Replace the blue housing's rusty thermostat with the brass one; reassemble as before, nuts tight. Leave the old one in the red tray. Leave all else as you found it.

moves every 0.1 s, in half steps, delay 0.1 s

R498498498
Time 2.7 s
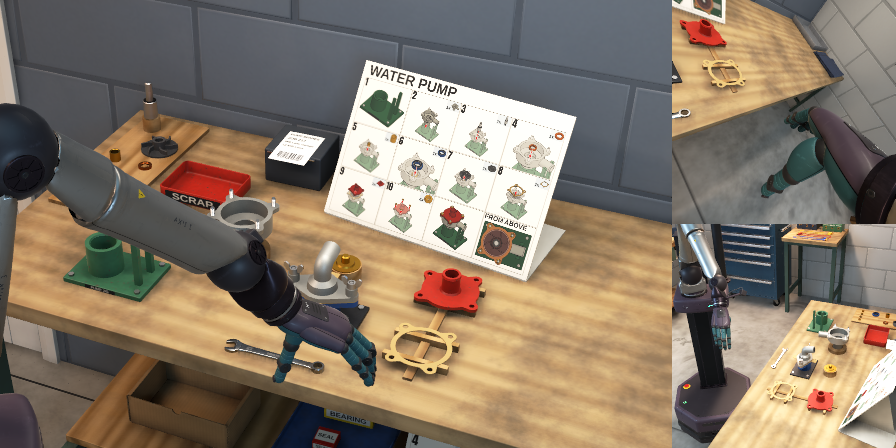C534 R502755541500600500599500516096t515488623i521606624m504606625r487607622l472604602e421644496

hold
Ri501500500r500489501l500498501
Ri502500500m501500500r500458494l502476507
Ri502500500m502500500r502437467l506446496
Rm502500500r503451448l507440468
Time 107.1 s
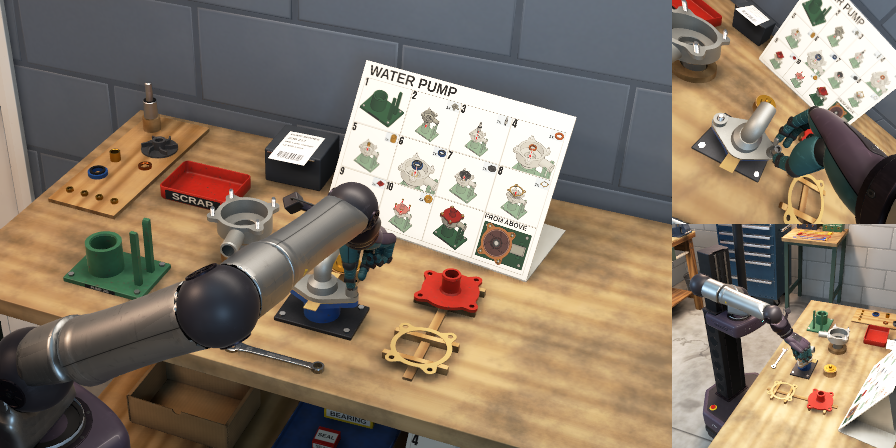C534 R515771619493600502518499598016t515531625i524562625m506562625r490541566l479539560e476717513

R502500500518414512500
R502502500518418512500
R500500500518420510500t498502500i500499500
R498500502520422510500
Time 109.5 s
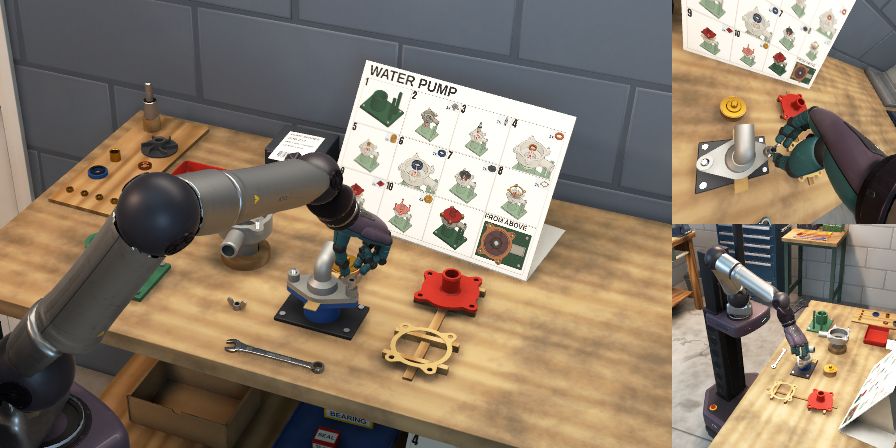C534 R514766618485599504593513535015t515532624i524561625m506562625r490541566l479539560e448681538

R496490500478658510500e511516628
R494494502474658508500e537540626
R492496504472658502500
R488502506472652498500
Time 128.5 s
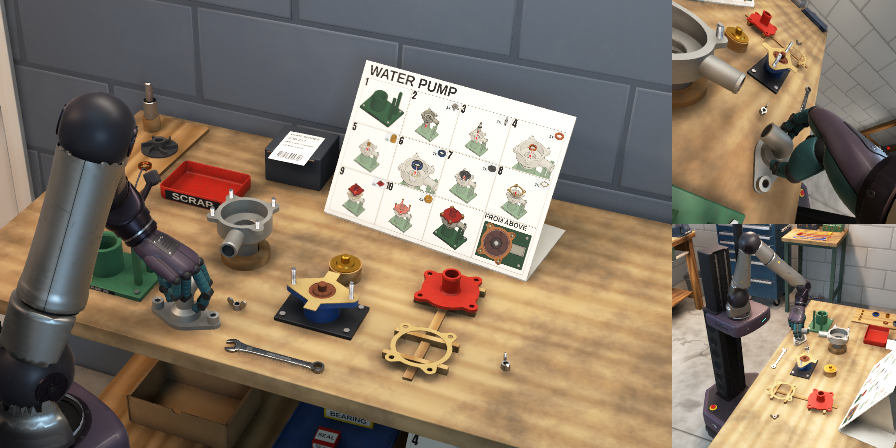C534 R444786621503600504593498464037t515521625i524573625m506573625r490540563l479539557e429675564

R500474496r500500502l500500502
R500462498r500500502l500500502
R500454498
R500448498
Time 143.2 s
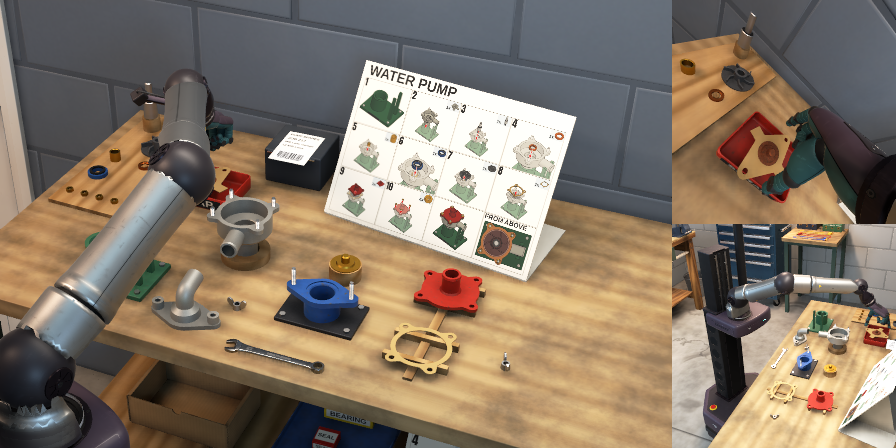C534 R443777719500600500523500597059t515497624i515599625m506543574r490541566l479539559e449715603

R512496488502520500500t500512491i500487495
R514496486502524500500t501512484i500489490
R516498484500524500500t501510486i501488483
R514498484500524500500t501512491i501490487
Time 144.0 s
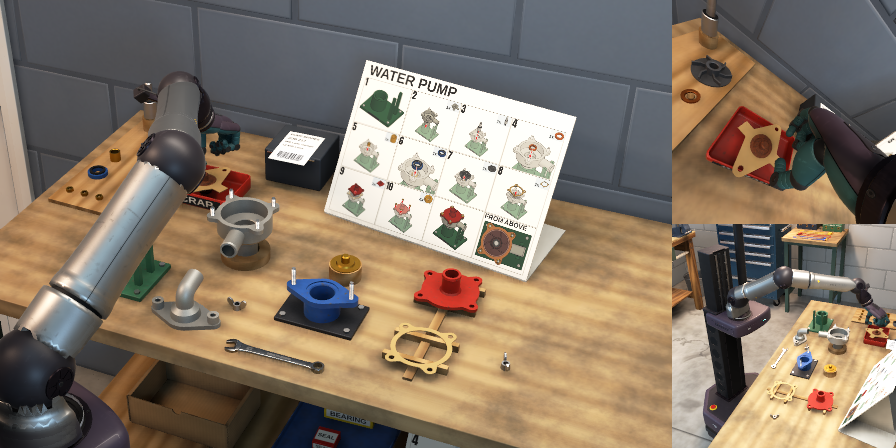C534 R447776715500600500546500589021t516522606i517573607m506543574r490541566l479539559e445709601

R514498486500524500500t500499500
R514498484500524500500t501500500
R512498484500524500500t500501500i500498500
R514500484500524500500t500499500i500499500e490496504
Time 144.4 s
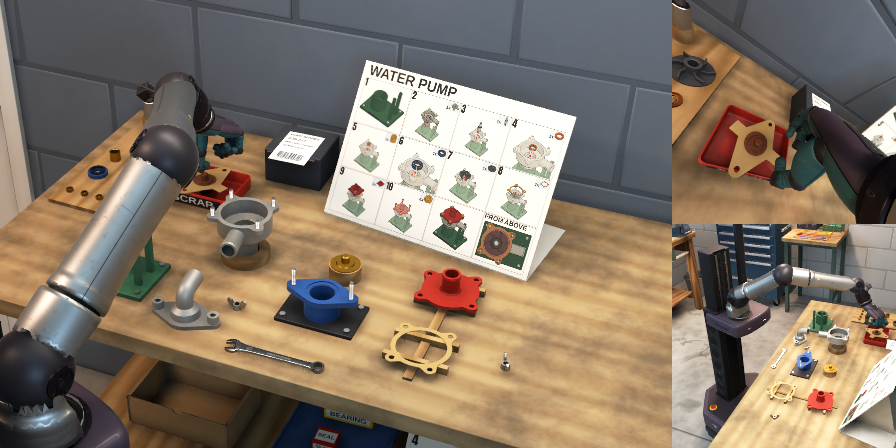C534 R450776713500600501558500581019t517522606i517571607m506543574r490541566l479539559e443707601

R512502486500524500500t500501500i500501500e492500504
R514502486500524498500i500501500
R510506488500520498500t500501500
R508508490500514500500
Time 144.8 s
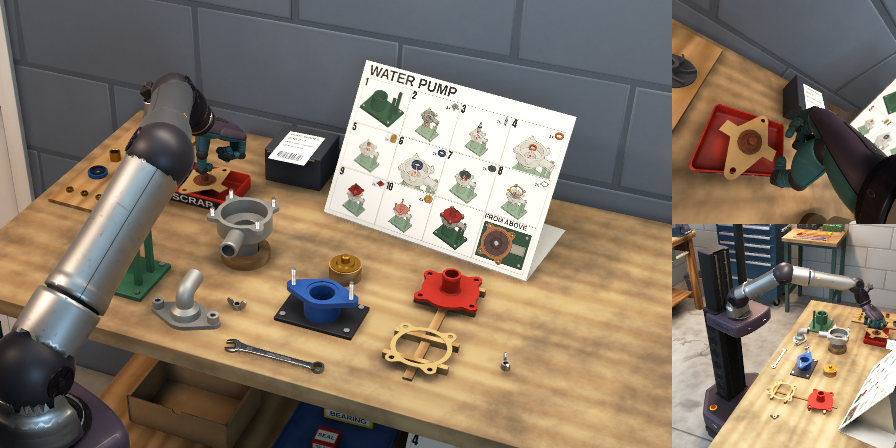C534 R452777711500600500568500573019t517523606i517571608m506543574r490541566l479539559e441706602

hold
hold
hold
hold
R500518498500498500500
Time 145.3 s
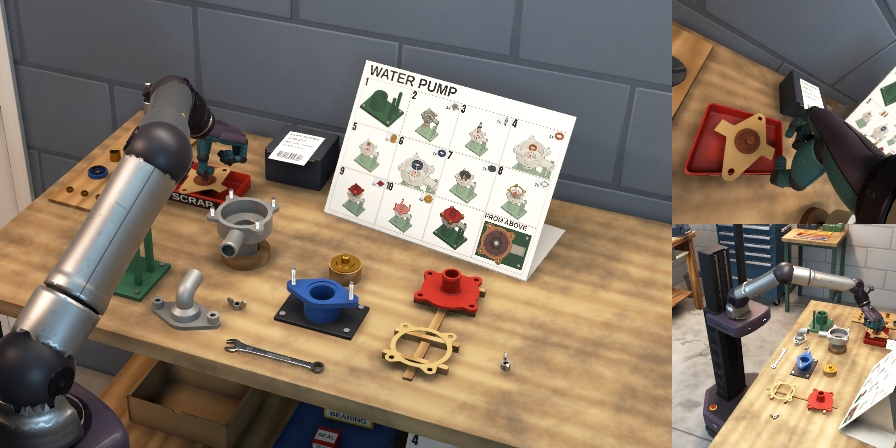C534 R452778711500600500570500571019t517523606i517571608m506543574r490541566l479539559e441706602

R500536498500494500500
R500552498
R502554498
R502546498500498500500
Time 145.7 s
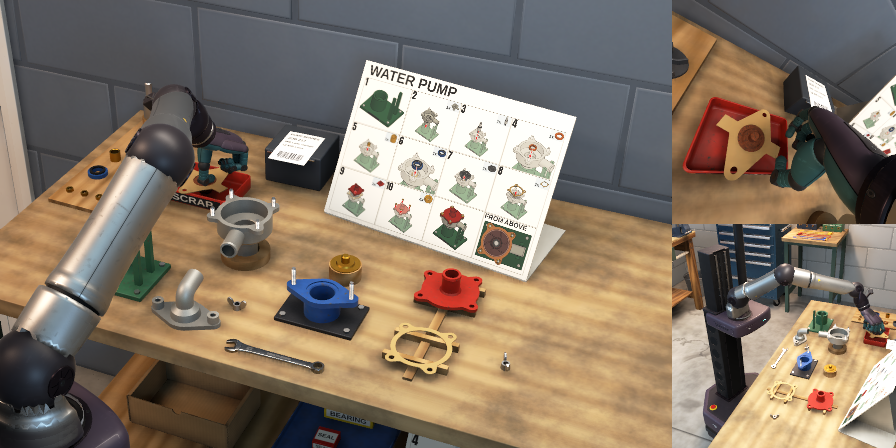C534 R452785711500600500569500573019t517523606i517571608m506543574r490541566l479539559e442708603

R500534498
R500520498
hold
hold
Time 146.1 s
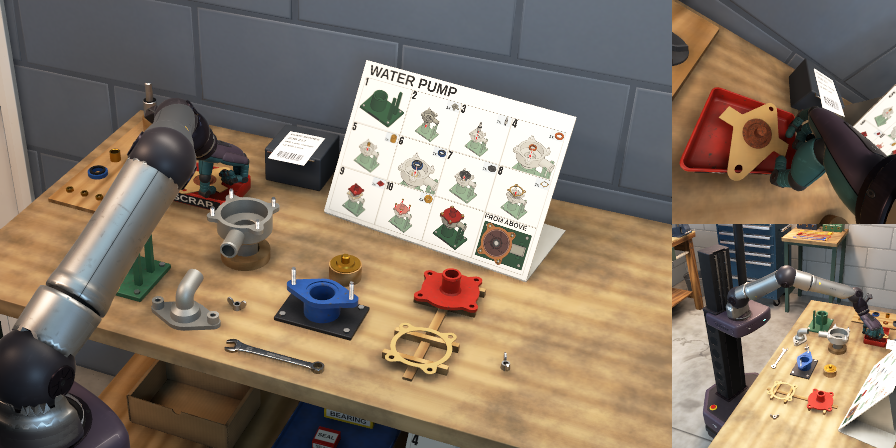C534 R452790711500600500568500573019t517523606i517571608m506543574r490541566l479539559e442710604

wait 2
Rt501505500i501495500
hold
Ri500495500
Rt500502500i500495500
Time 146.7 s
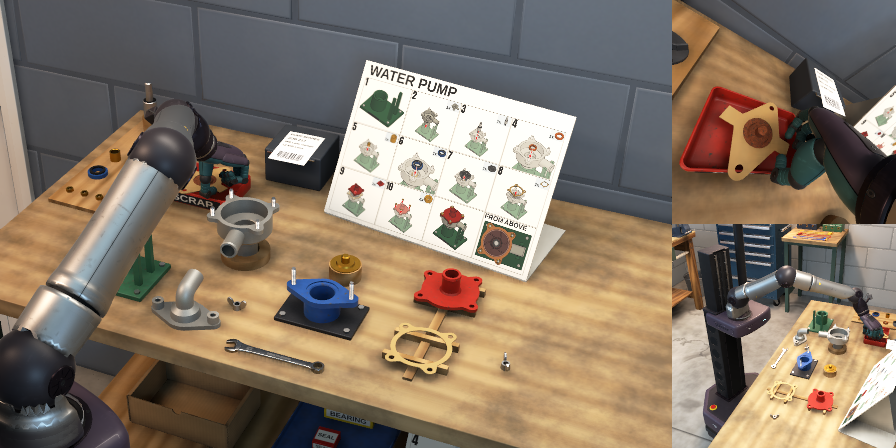C534 R452790711500600500568500573013t518527606i518567608m506543574r490541566l479539559e442710604

Ri500495500
Rt500502500i501495500
Rt500503500i501495500
Rt500501500i500499500
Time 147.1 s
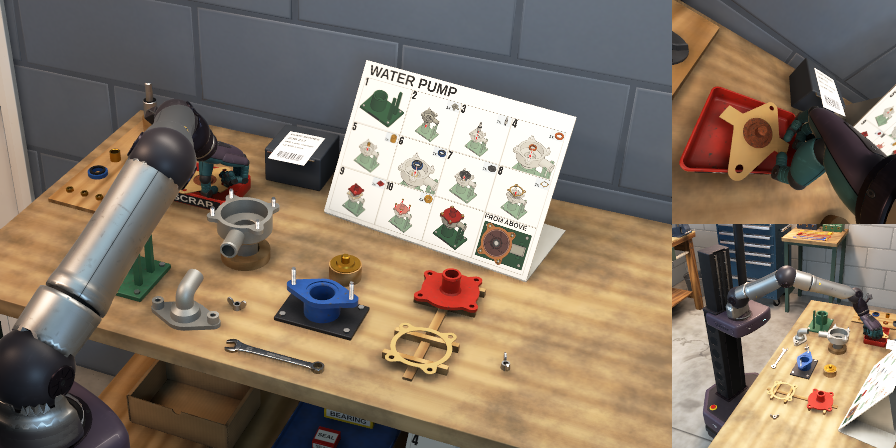C534 R452790711500600500568500573008t518529607i518562608m506543574r490541566l479539559e442710604

Rt500501499i500498499m500500499r500500499l500500499
Rm500500498r500500498l500500498
R500496496m500500497r500500497
R500490496l500500498
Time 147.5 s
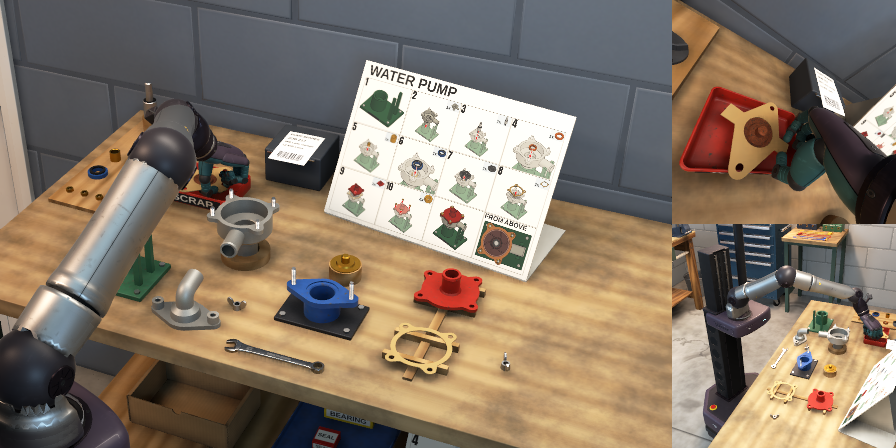C534 R452790711500600500568500573008t518529607i518562608m506543572r490541564l479540558e442710604

R500484496
R500478498
R500472498e504498496
R500468498
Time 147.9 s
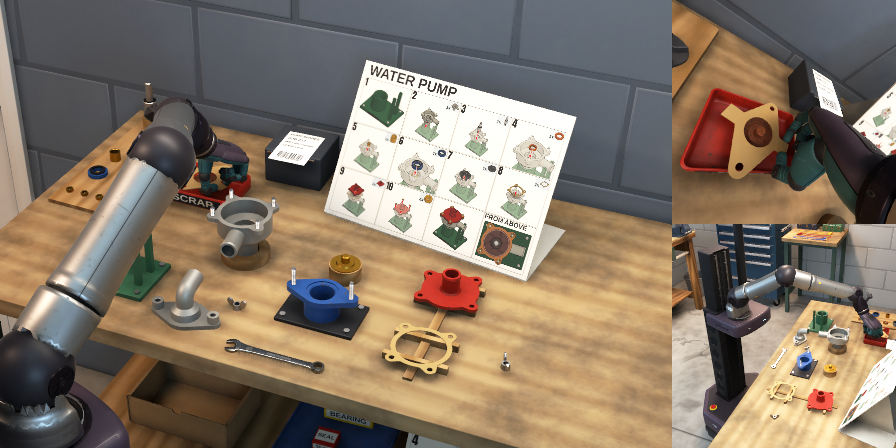C534 R452788711500600500568500573008t518529607i518562608m506543571r490540563l479540556e442709604

R500464498
R500464496
R500470496
R500480498
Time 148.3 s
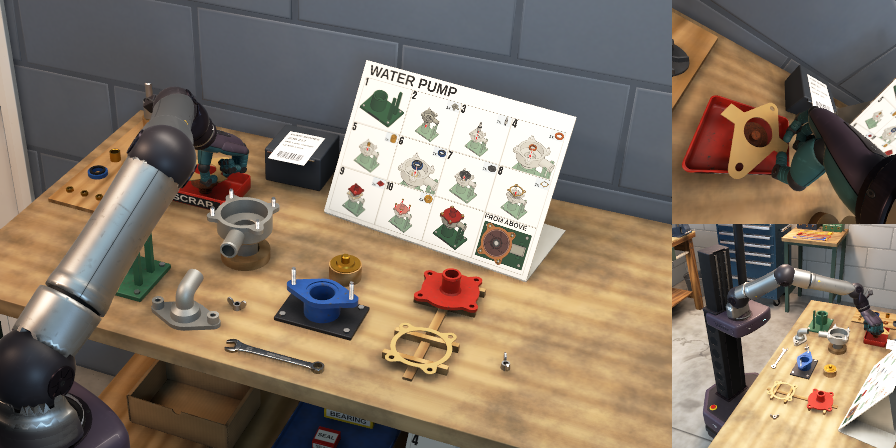C534 R452782711500600500568500573008t518529607i518562608m506543571r490540563l479540556e442707602

hold
hold
hold
R500484496
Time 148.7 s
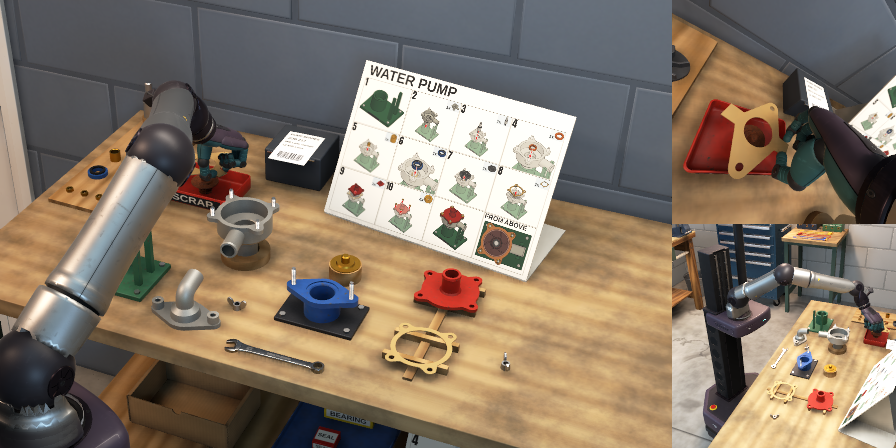C534 R452781711500600500568500573008t518529607i518562608m506543571r490540563l479540556e442707602

R502468496
R502446496
R504432494
R512418486
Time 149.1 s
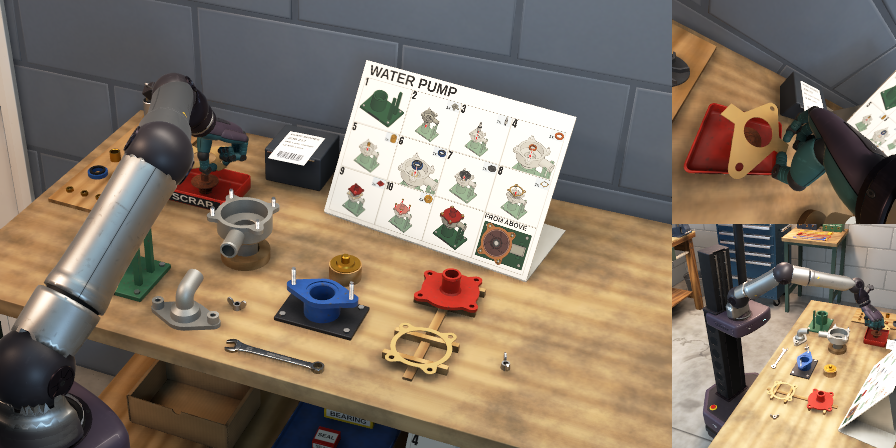C534 R452774711500600500568500573008t518529607i518562608m506543571r490540563l479540556e441705601

R526412472e510472468
R546422454500500498500e522466452
R564440436
R576464424
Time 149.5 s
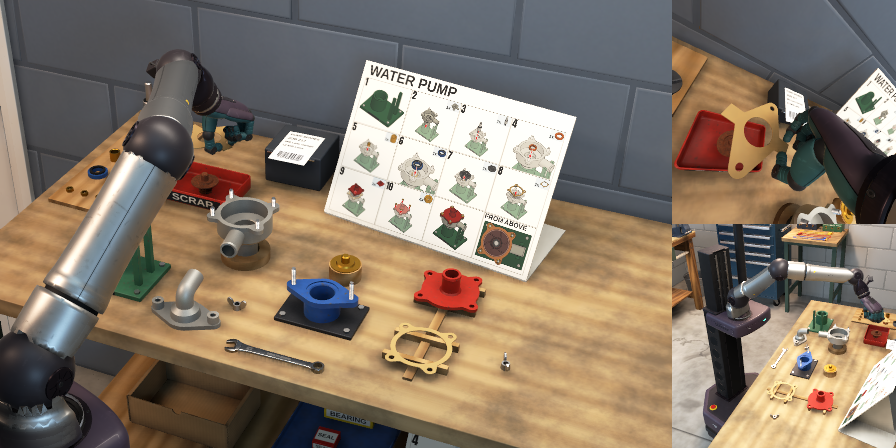C534 R458762705501600500568499573008t518529607i518562608m506543571r490540563l479540556e443700594

R580480418
R582492418
R582496416500500498500e534474428
R584498416
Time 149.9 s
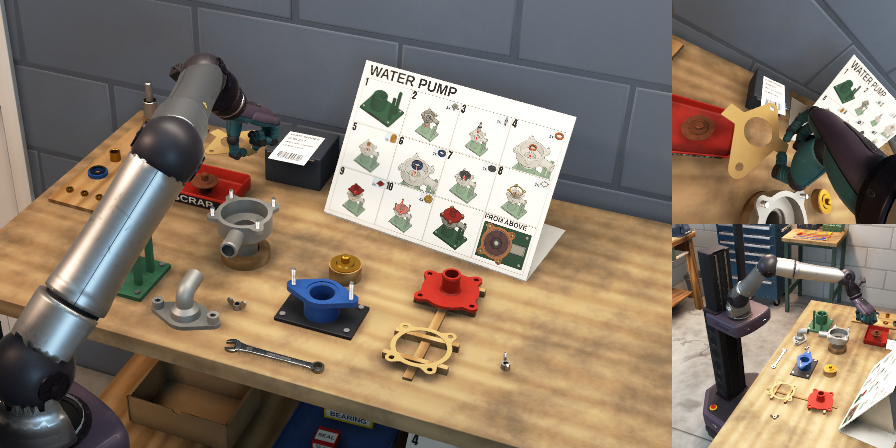C534 R471760692501600500568499573008t518529607i518562608m506543571r490540563l479540556e448694582

R584498416
R584498416
R584498416498500498500
R584498416e524488434
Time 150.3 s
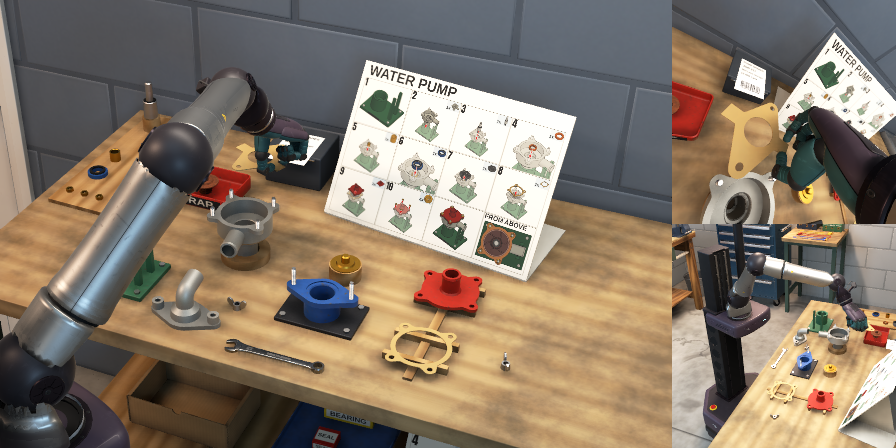C534 R485760679502600500568499573008t518529607i518562608m506543571r490540563l479540556e452690571

R584498416e524492436
R584498416500500498500e524496436
R584498416e522498438
R584498418e522500440
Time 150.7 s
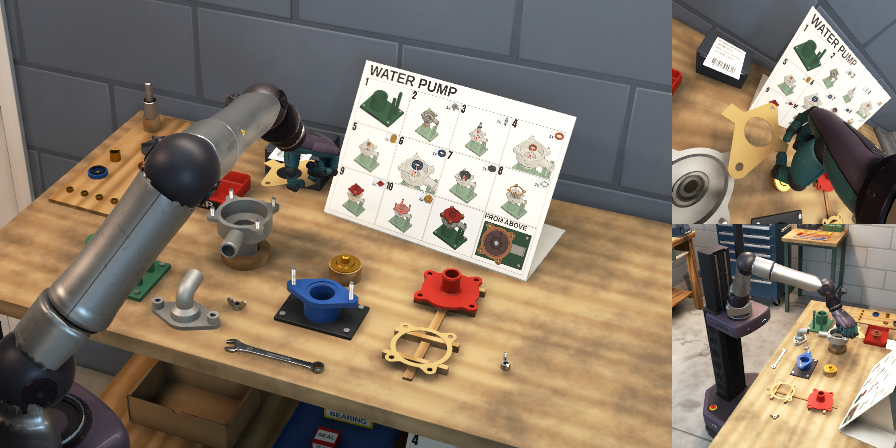C534 R498760665503600499568498573008t518529607i518562608m506543571r490540563l479540556e456689560

R584500418500500498500e522502442
R584500416e522506444
R582500416e522508444
R582498416e522512444
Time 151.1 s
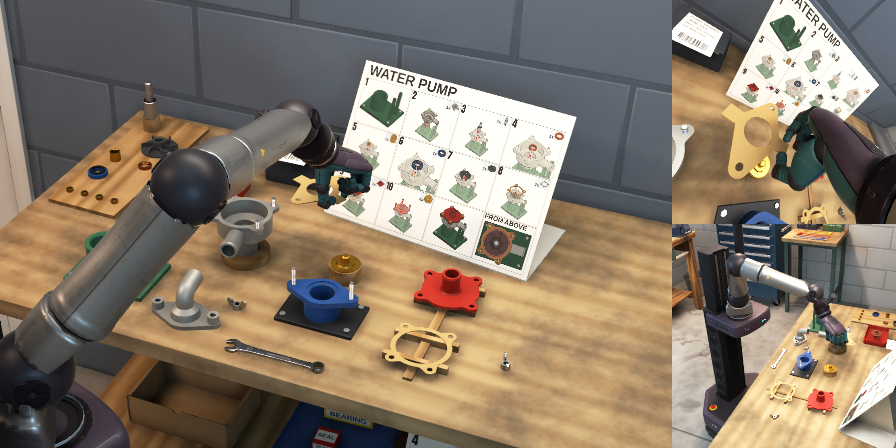C534 R512760652504600499568498573008t518529607i518562608m506543571r490540563l479540556e459689550

R582498418500500498500e522514446
R582502418e524518448
R582510420e526522452
R572530428500500498500e528526458
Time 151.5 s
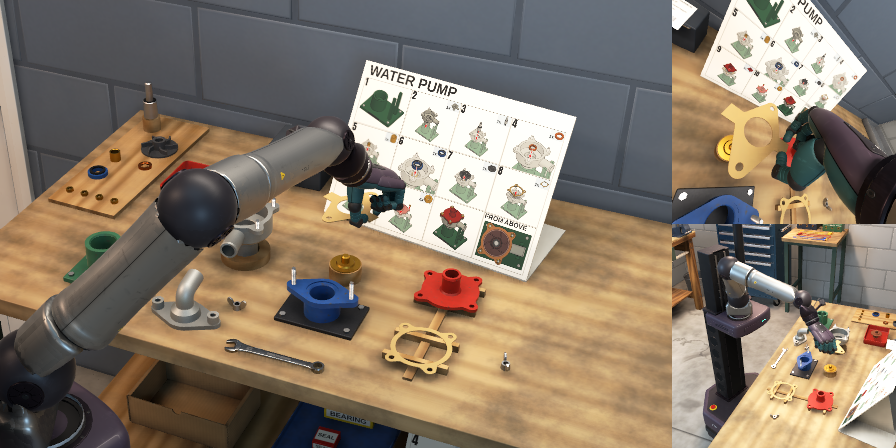C534 R525760639505600499568497573008t518529607i518562608m506543571r490540563l479540556e463692542

R560552440
R538570460
R520576478
R506566490
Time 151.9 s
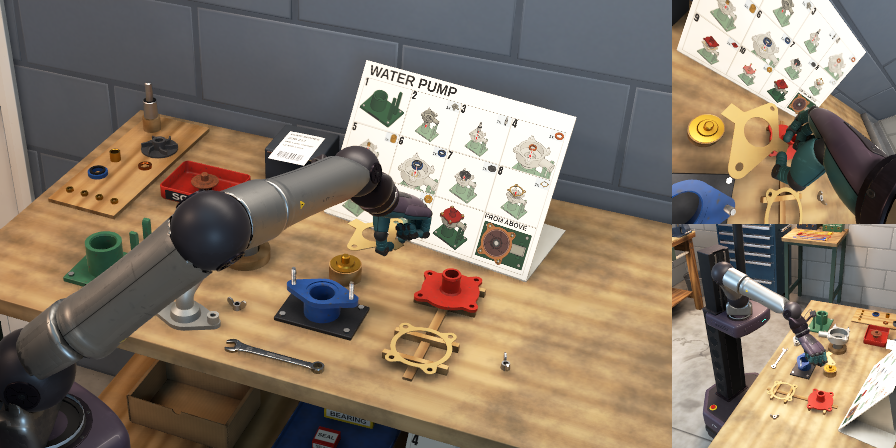C534 R533770631505600499568497573008t518529607i518562608m506543571r490540563l479540556e467696538

R500554496
R498534498
hold
hold
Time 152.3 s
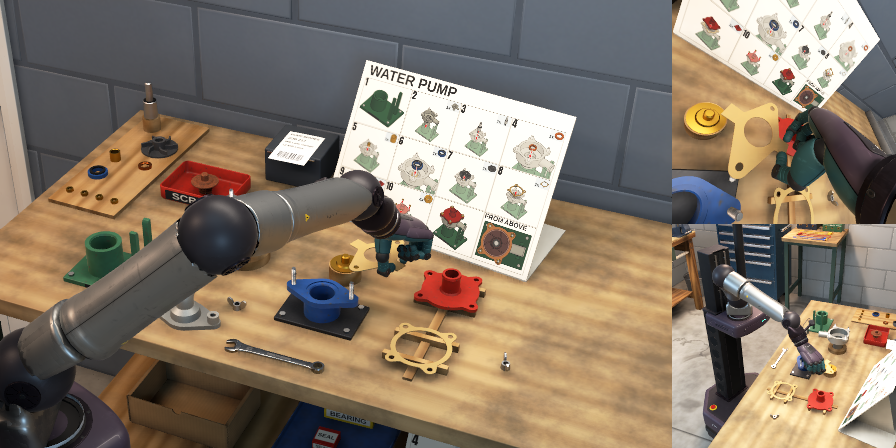C534 R534777631506600499568497573008t518529607i518562608m506543571r490540563l479540556e468697539

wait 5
R498496500
hold
hold
R482504512
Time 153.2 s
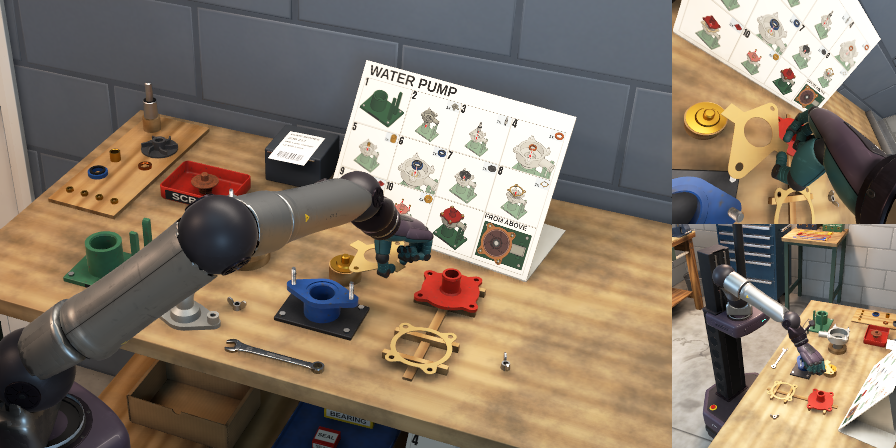C534 R534777631506600499568497573008t518529607i518562608m506543571r490540563l479540556e468697539

R468510526
R452516540e490490534
R446520546e488490540
R444526548e488490544
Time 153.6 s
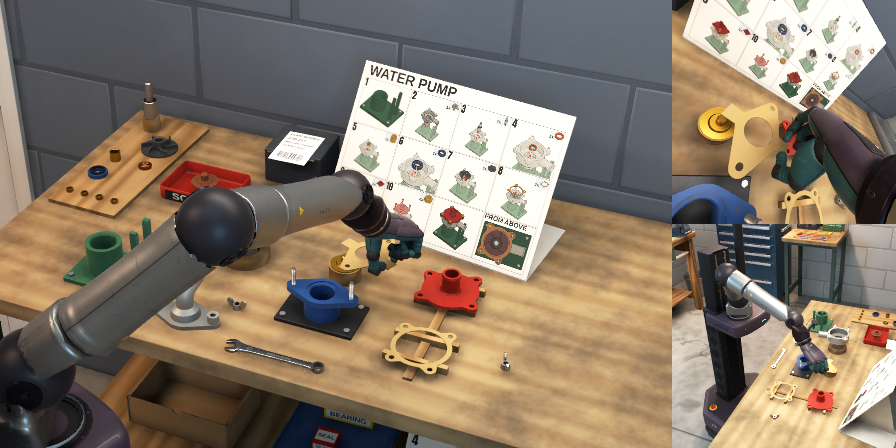C534 R528779636506600499568497573008t518529607i518562608m506543571r490540563l479540556e467696543

R446532546e488492548
R460538534e494498542
R474546520e500504534
R488540508e504508522
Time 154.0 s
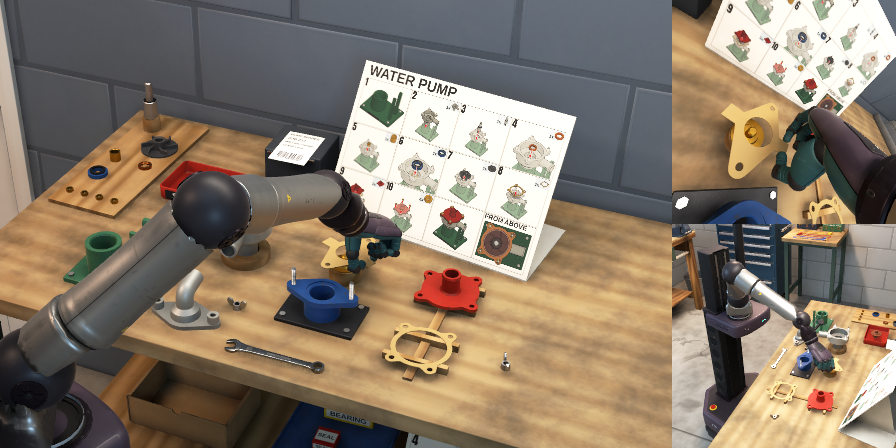C534 R521785643506600499568497573008t518529607i518562608m506543571r490540563l479540556e465695550

R494530502e504508514
R496516500e502506508
Re502504504
hold
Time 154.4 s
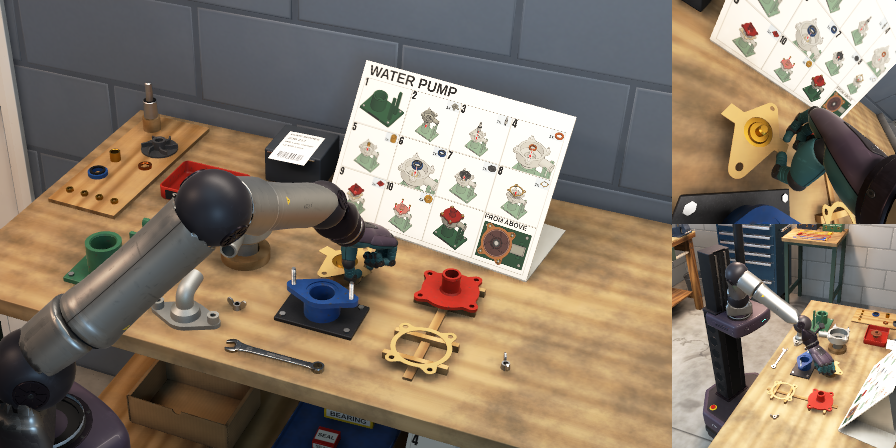C534 R520790643506600499568497573008t518529607i518562608m506543571r490540563l479540556e466696552

hold
hold
Rt499500500i500499499
Rt500499500i500499500
Rt500498500i500502500
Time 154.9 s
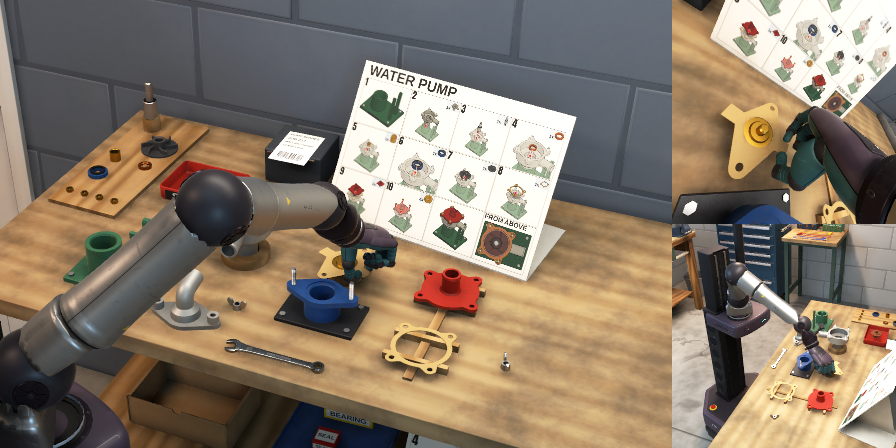C534 R520790643506600499568497573008t517529607i518561608m506543571r490540563l479540556e466696552

Rt500495501i500505500
Rt499492500i499511500m500500501r500500501l500500501
Rt499495500i499508500m500500502r500500502l500500502
Ri499505499m500500503
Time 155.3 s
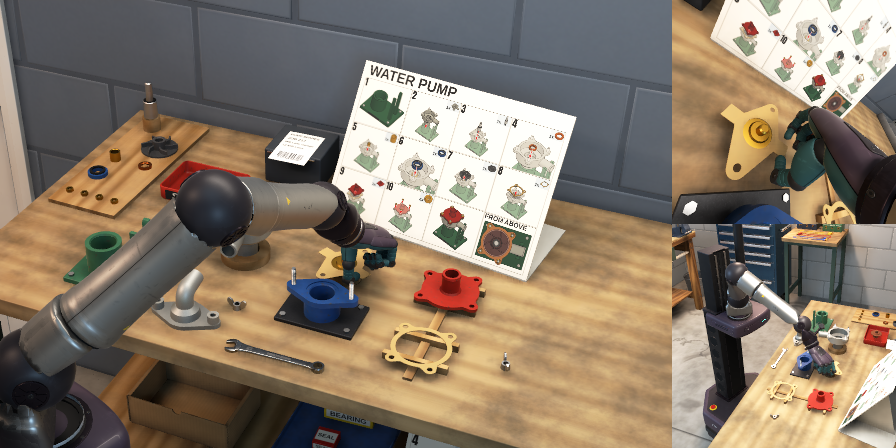C534 R520790643506600499568497573020t517522607i517571608m506543572r490540564l479540557e466696552

Rr500500502
R500490498l500500501
R500476498
R500458498r500500501
R498440498
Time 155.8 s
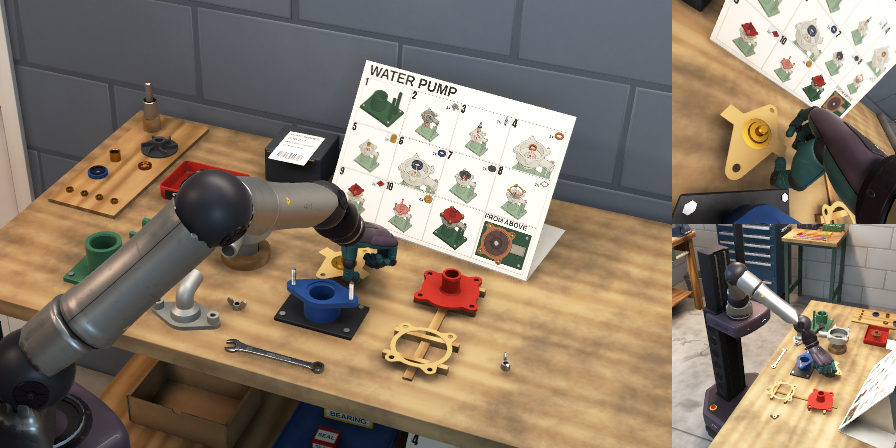C534 R520788643506600499568497573021t517522607i517572607m506543574r490540565l478539559e465695551

R498442500
R498460500m500500501
Ri500499500
hold
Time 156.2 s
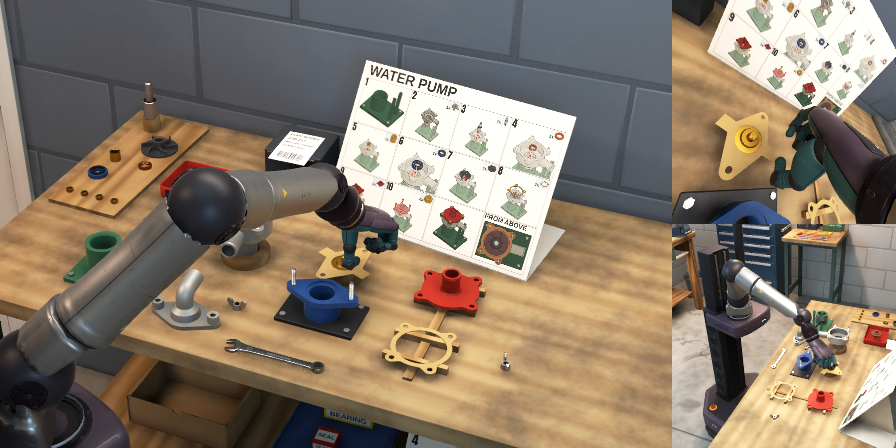C534 R520780643506600499568497573021t517522607i517572607m506543574r490540566l478539559e464693549

hold
hold
R500498498i500501502
Rt501495508i500508511m499501511
Rt502483516i501521517m499510532
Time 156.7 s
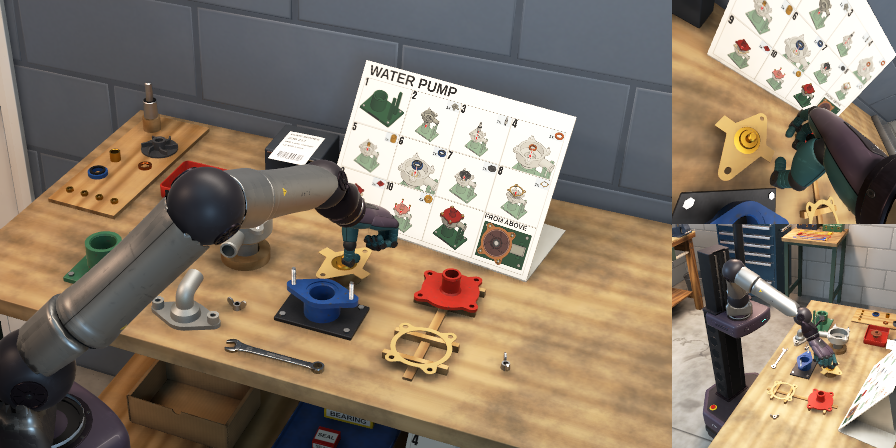C534 R520780643506600499568497573023t517521609i516574612m506543578r490540566l478539559e464693549

R498498498t499473515i505529513m499538546
Rt500474507i506520505m501559536
Rt499484501i505511499m501543516
Rt498493499i503504499m501527502
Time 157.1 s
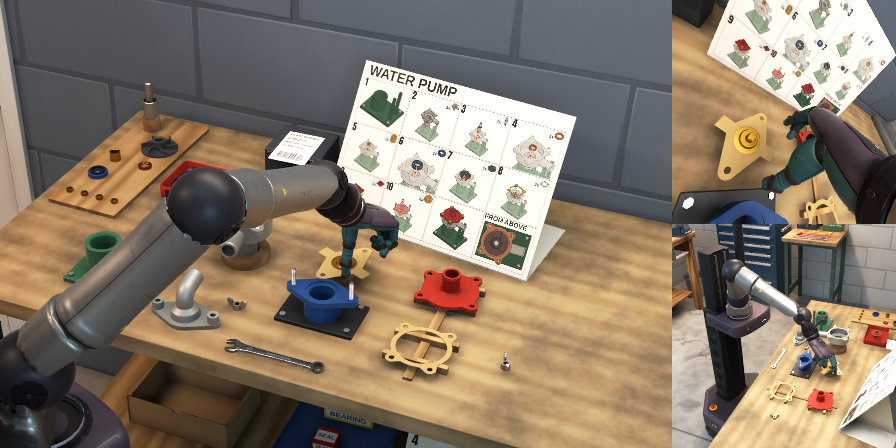C534 R520780643506600499568497573093t517491624i522603625m506595626r490540566l478539559e464693549

Rt498497499
hold
Rt499507501i500494501m500496499
R498492498t500517501i500485501m500489499
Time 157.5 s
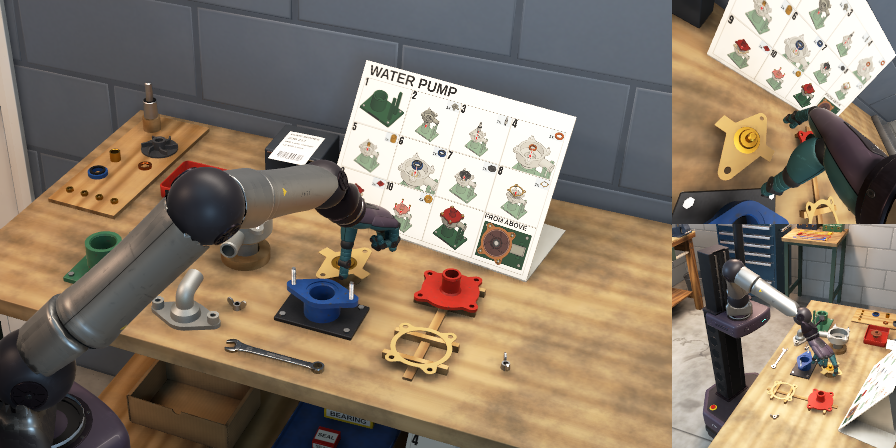C534 R520780643506600499568497573096t515490623i524604625m506604625r490540566l478539559e464693549

R498486498t500516501i500486501m500488500
R500480498t500512500i500489500m500487500
R500476500t500514500i500489500m500487501
R498476500t500514500i500489500m500488500
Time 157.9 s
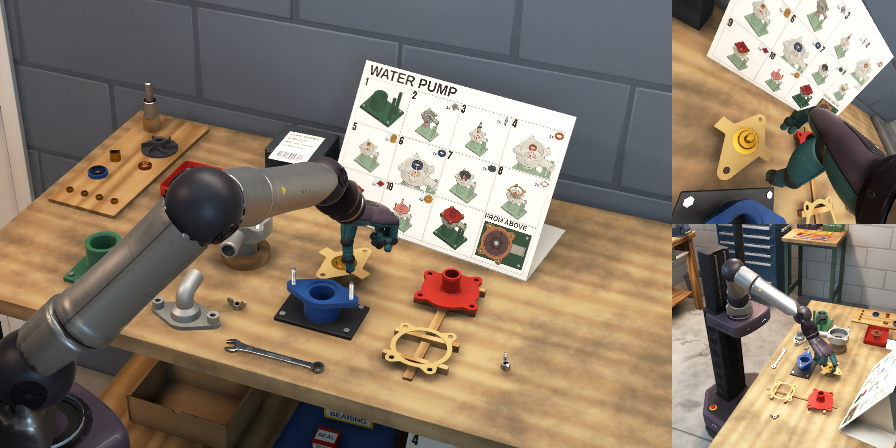C534 R520777643506600499568497573062t515509624i524586626m506587625r490540566l478539559e463693548

R498476500500498500500t500513500i500489500m500488500
R496478500500494500500t500510500i500488500m500488500
R496478502500490500500t499500500i500496500m500495500
R492480504500486500500t500501499i500498499r500500499l501500499
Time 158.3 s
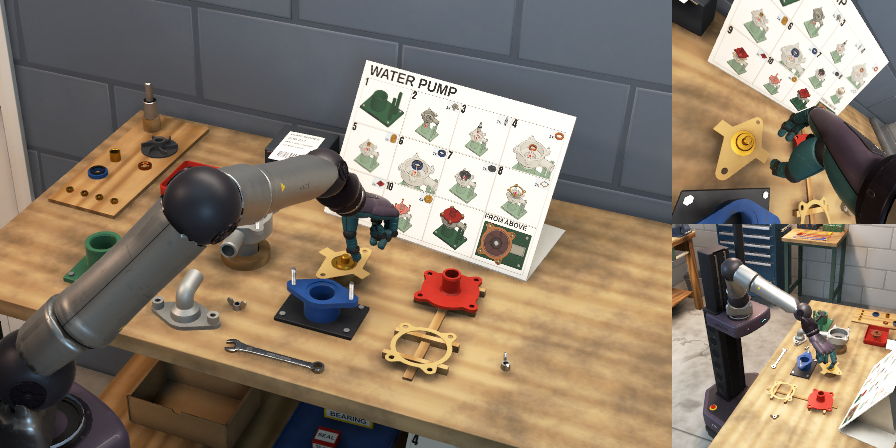C534 R520774644506600499566497575036t515522624i524572626m506573625r490540566l478539559e463692547

R490482506500484502500t500501500i500496500m500496500r499500500l501500501e520518480
R486486508500480502500t500503500i500495500r499500500
R488488508500478502500t500503500m500495500r500500501
R486490510500476502500t500503500m500498500r500500499l500500499
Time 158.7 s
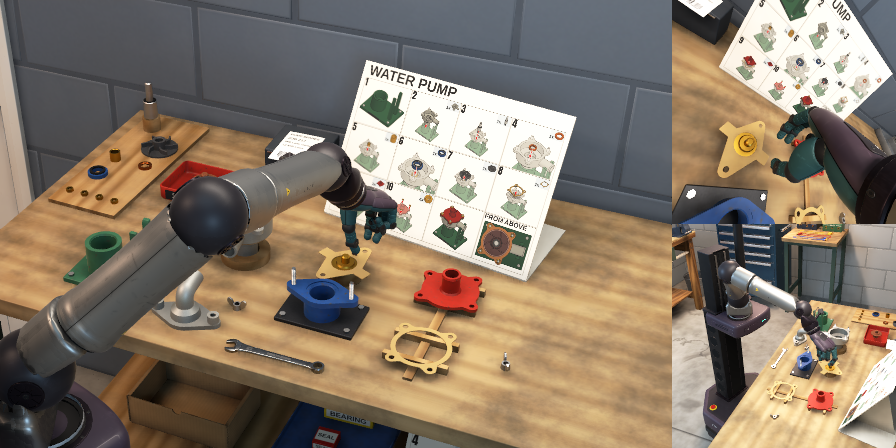C534 R518771645505600499558498581030t515524624i524569625m506569625r490540566l479539560e466695544

R488492510502476502500t500502500r501500500l500499500
R486494510502476504500t500502500i500498500m500498500r500500499l500500499
R486496510500476504500t500500501i501500500m501500500r500500501l500500501
R486496510500476504500t500499500i500501500
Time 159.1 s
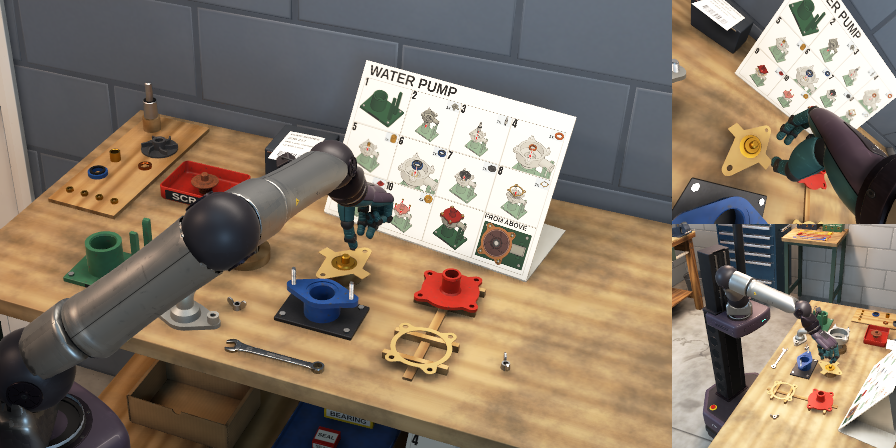C534 R516771647503600500547498588027t515526624i524567625m506568625r490540566l479539559e470699541

R486496510500476502500i500501500m500501500
R486498510500474502500
R486498510500474502500r500500499
R486498510500476502500t500501500
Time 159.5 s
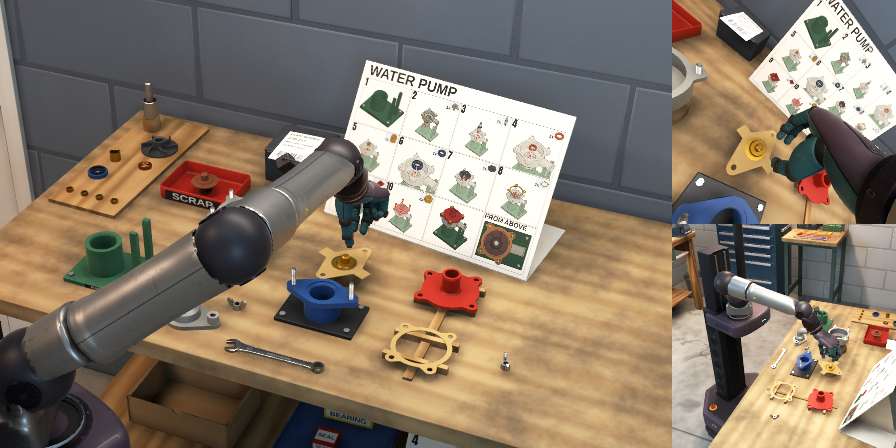C534 R514770649502600501534499594029t515525624i524568625m506568625r490540567l478539560e474704540

R486498508500476502500
R486498510500476502500
R486498508500476502500
R488500508500482502500
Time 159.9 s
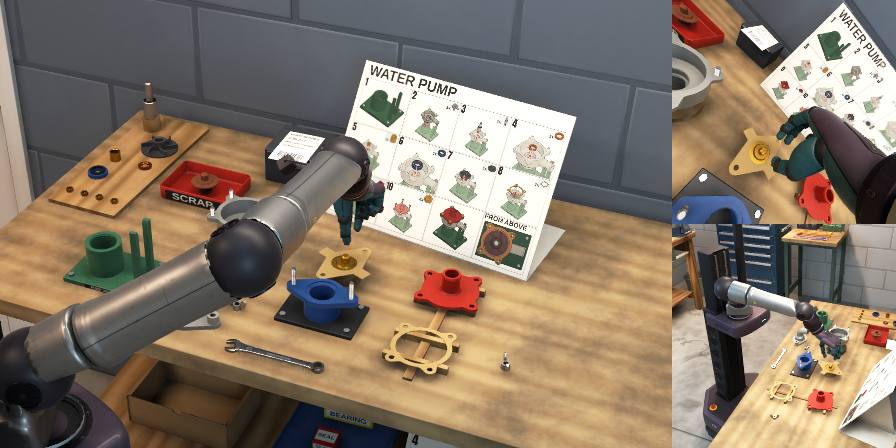C534 R512770650501600501521499598028t515526624i524568625m506568625r490540566l478539560e477709541

hold
hold
hold
hold
R498514498
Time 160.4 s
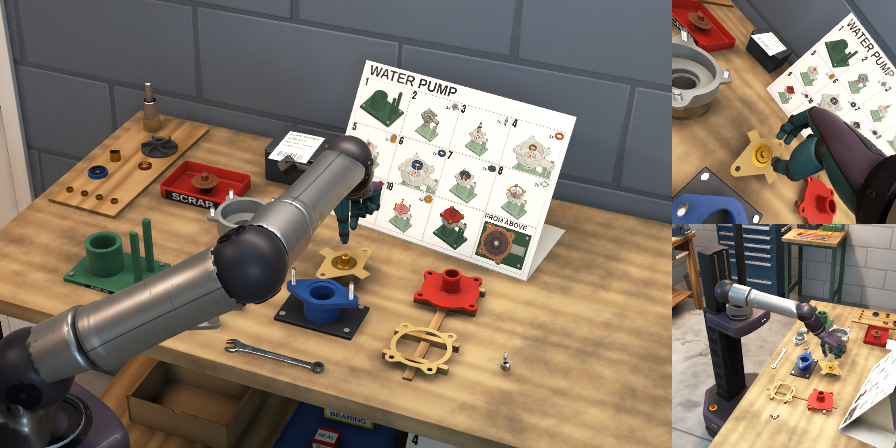C534 R511770651500600501516499599028t515526624i524568625m506568625r490540566l478539560e478710541

R498530498
R498544498
R498546498e512522502
R498546498e514524502
